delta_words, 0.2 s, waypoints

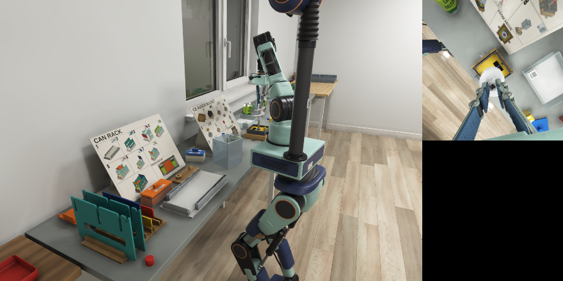R 307 392 1699, -1 100 0, -64 -1 77, 19. Base. Camera 620, -1 35 94, 100 2 0

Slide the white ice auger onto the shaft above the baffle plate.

R down 34 tipaway 0 close 18 B500500500
